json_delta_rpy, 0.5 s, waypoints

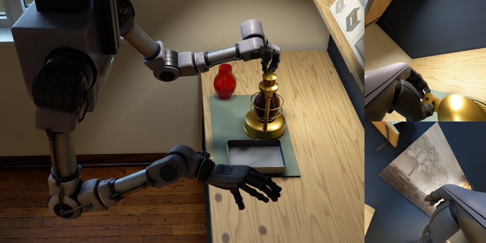R 505 -220 301, 65 -25 -72, 72 -12 69, 96, tips 15 -12 123, 26 105 124, 5 106 125, -16 106 122, -40 102 103. L 557 497 237, 0 0 -100, -62 -79 0, 19, tips 15 -29 124, 22 -64 125, 5 -62 125, -12 -43 56, -28 -39 51. Base. Camera 430 -1086 1230, -10 78 -62, 99 11 -2

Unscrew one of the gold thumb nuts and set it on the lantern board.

{"right": {"position": {"x": 0.2, "y": -0.1, "z": 0.2}}, "left": {"position": {"x": -29.8, "y": 6.4, "z": 15.4}, "rotation": {"roll": 0.1, "pitch": -0.1, "yaw": -0.5}, "grip": 0.04, "thumb": {"thumb_x": 2.0, "thumb_y": -16.0, "thumb_z": -4.0}, "index": {"index_x": -1.0, "index_y": 9.0, "index_z": -2.0}, "middle": {"middle_x": 0.0, "middle_y": 7.0, "middle_z": -2.9}, "ring": {"ring_x": 0.1, "ring_y": 0.2, "ring_z": 0.2}, "little": {"little_x": 0.1, "little_y": -0.6, "little_z": -0.6}}, "base": {"forward": 0.1, "left": 0.1, "turn_left": 0.0}}
